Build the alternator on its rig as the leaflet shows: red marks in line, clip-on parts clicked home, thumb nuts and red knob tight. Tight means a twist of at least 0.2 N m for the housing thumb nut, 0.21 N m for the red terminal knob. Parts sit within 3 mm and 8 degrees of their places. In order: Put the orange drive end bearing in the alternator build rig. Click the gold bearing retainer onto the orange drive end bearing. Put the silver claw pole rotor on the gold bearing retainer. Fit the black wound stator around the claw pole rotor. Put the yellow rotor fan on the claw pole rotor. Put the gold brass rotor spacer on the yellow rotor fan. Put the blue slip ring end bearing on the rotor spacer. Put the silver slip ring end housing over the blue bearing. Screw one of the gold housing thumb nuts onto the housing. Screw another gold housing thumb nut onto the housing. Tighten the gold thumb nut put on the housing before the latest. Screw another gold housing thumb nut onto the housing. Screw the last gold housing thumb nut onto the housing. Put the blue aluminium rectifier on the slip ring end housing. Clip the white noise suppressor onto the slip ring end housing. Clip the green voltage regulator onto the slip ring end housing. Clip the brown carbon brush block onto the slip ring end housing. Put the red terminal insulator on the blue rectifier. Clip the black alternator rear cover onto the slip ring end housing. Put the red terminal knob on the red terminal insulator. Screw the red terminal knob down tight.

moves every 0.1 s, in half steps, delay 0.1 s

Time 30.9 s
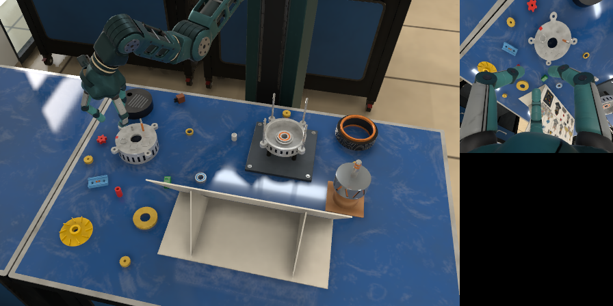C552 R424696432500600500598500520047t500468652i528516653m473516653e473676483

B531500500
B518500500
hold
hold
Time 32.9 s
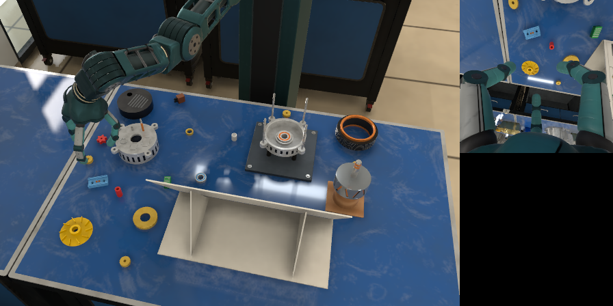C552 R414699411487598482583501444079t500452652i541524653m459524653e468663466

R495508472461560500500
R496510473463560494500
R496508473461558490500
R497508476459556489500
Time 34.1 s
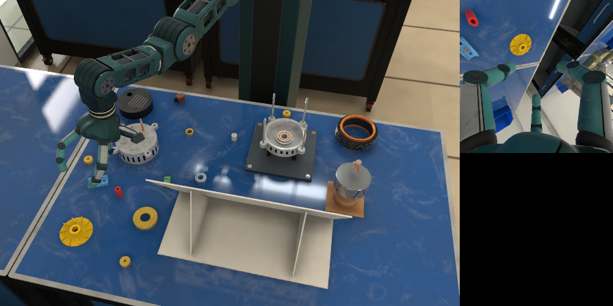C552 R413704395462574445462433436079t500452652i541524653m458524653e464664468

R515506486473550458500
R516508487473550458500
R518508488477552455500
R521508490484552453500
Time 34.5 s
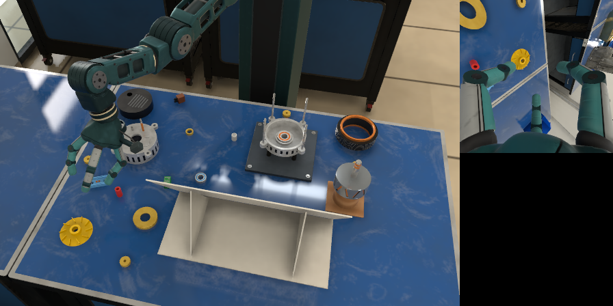C552 R416705392463575444428439466079t500452652i541524653m458524653e462665470

R523506491485552454500
R524508492485552454500
R525510495491552456500
R525506495500554454500
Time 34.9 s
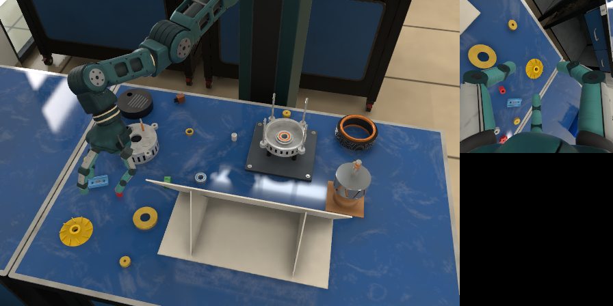C552 R421707390469580449406466505079t500452652i541524653m458524653e461669472

R528506495504554455500
R529506496506556458500
R529508496510558461500
R531508497513558463500
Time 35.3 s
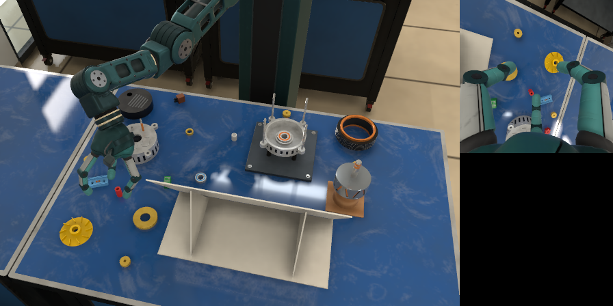C552 R427709389479590463412499547079t500452652i541524653m458524653e462669471

R532508500514560466500
R532508500513562470500
R534508499516562472500
R534506499520562475500
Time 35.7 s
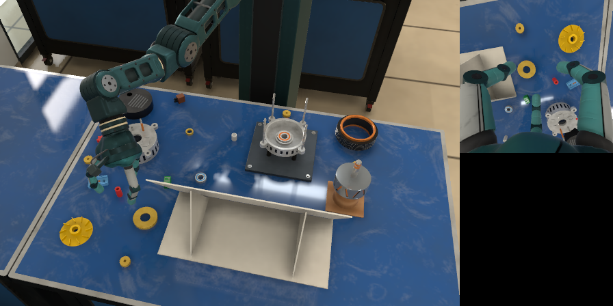C552 R434711389489597480443511581079t500452652i541524653m458524653e465671470

R530506499521556480500
R527506499517550485500
R519504501516536491500
R512502501511522495500
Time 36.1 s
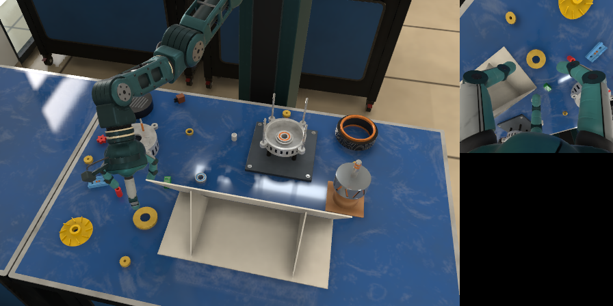C552 R440712389498600494476505597079t500452652i541524653m458524653e469668466

R504500501507510497500
hold
hold
hold
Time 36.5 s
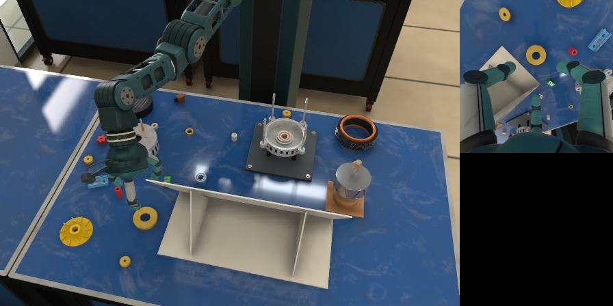C552 R442713390500600500486500599079t500452652i541524653m458524653e470664465

hold
R500506500e500510500
R500520500e502522501
R500536500e500536500
R500548500e502546501
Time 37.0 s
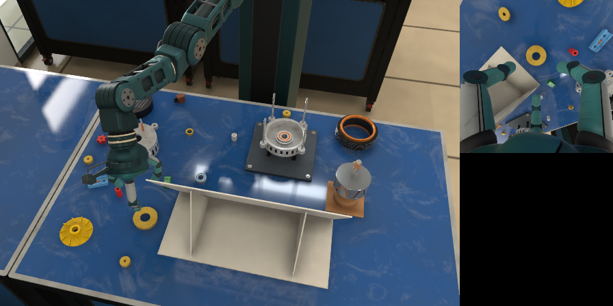C552 R442715390500600500486500599079t500452652i541524653m458524653e470666465

R500558500e502552501
R500554500e502550501
R500546500e500544500
R500540500e500544500
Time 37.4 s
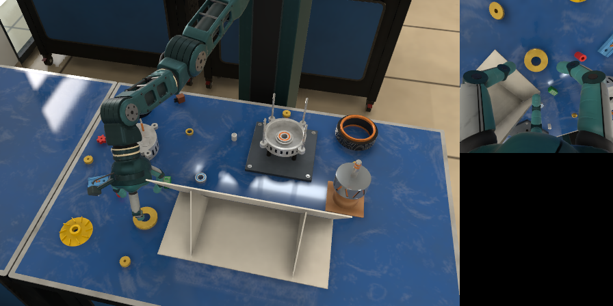C552 R442726390500600500486500599079t500452652i541524653m458524653e470676465

R500544500e500546500
R500546500e500546500
R500544500e500544500
R500534500e500540500
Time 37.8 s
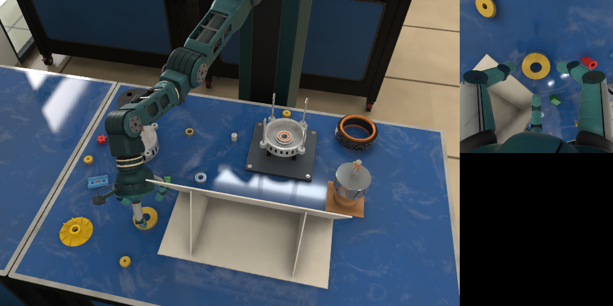C552 R442735390500600500486500599079t500452652i541524653m458524653e470686465

R500518500e501528498
Re503510499
hold
hold
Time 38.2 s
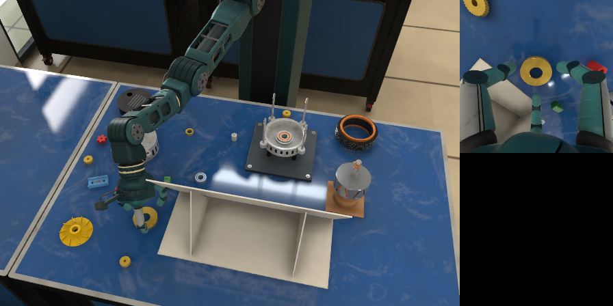C552 R442740389500600500486500599079t500452652i541524653m458524653e470692465

hold
hold
R498506499500502500500
R499510497500504500500
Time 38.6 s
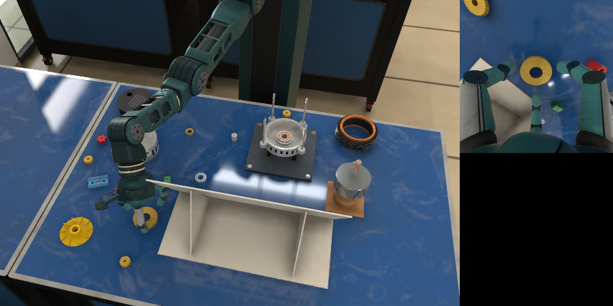C552 R442740389500600500486500599079t500452652i541524653m458524653e470691465

R499518497
R501524498
R500522500
R500514500
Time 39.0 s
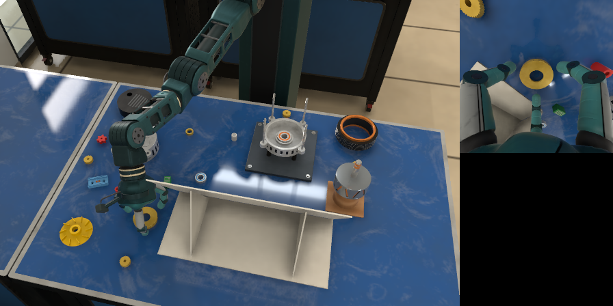C552 R442743389500600500488500599079t500452652i541524653m458524653e471692465

hold
hold
hold
Rt500503500i498499500m502499500
Rt500508500i493496500m507496500
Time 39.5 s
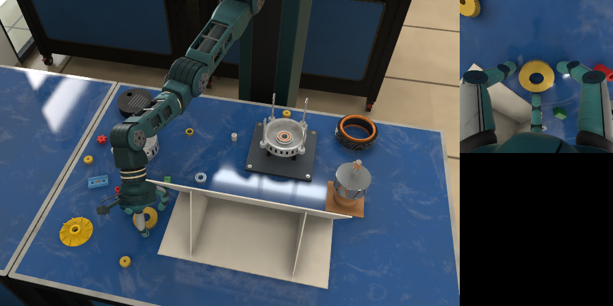C552 R442745389500600500488500599079t500452652i541524653m459524653e471693465

Rt500512500i490494500m510494500
Rt500511500i489494500m510494500
Rt500503499i496498499m504498499
Rt500508497i488493496m510494496
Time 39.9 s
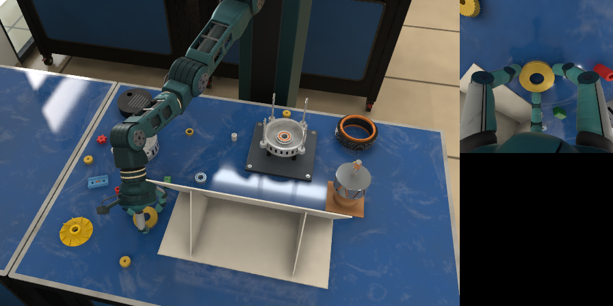C552 R442745389500600500488500599061t500462653i534520653m466519653e471693465

Rt500516494i478487491m521488492
Rt500521493i473485489m525485490
hold
Ri475485490
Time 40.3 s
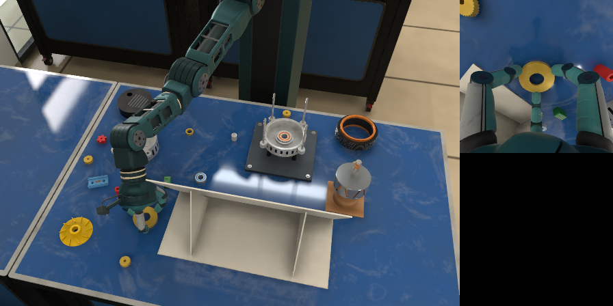C552 R442745389500600500488500599057t500464651i532519652m468518651e471693465

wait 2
R500498500
R500492500e500490500
R498482499e502480501
R498472499e500470500
R500464500e500464500
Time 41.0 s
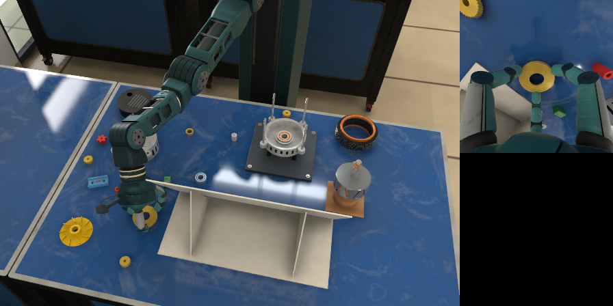C552 R442743389500600500488500599057t500464651i532519652m468518651e471691465

R500454500e500456500
R500448500e500454500
R502446501e500456500
R502450501e500456500
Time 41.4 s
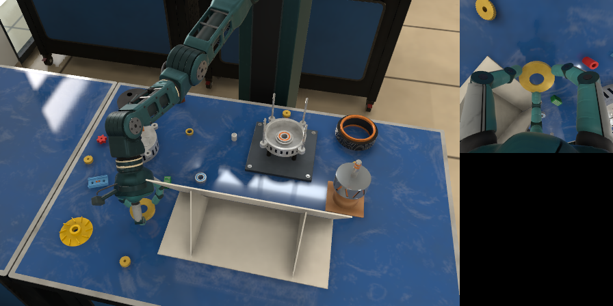C552 R442733389500600500488500599057t500464651i532519652m468518651e471682465

R500452500e500454500
R500458500e500456500
R500458500e500458500
R500458500e500458500
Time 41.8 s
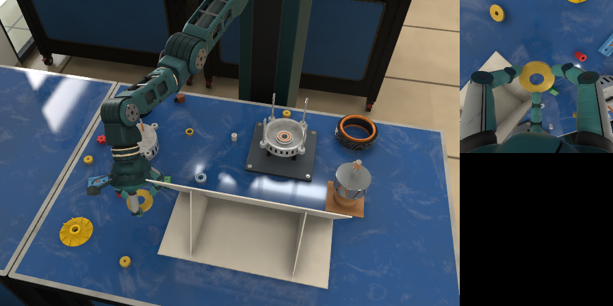C552 R442723389500600500488500599057t500464651i532519652m468518651e471673465

R500458500e500460500
R500458500e500460500
R500460500e500462500
R500466500i476484489e500466500
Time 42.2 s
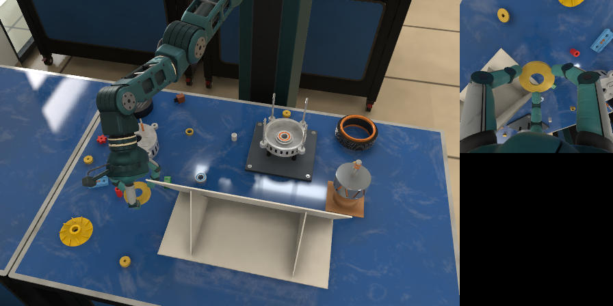C552 R442715389500600500488500599057t500464651i532519652m468518651e471664465

R502470501i476484489e500470500
R500462500i476484490e501462503
R500458500i476484490e500458500
R499458502i476484490e500460500
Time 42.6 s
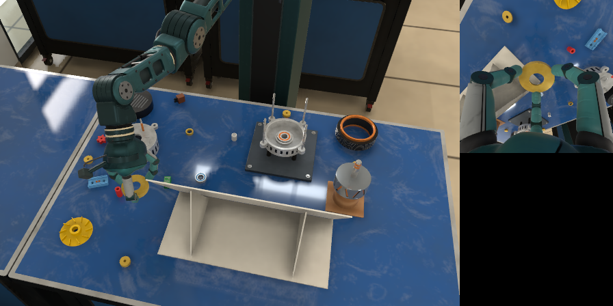C552 R442708389500600500488500599057t500464651i532519651m468518651e471657465

R501462503i476484490e500462500
R500456500i476484490e500456500
R500458500i476484490e500456500
R500454500i476484490e500456500
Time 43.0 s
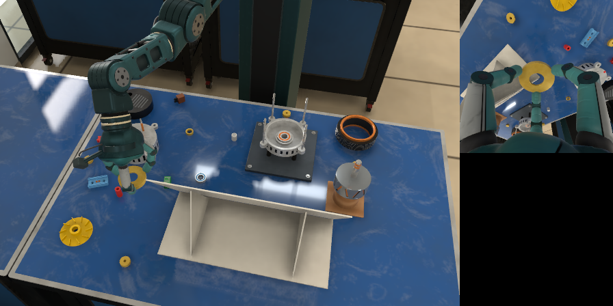C552 R442699389500600500488500599057t500464651i532519652m468518651e471648465

R502456501i476484490e500458500
R500452500i476484490e500456500
R500460500i476484490e500458500
R500462500i476484490e500460500
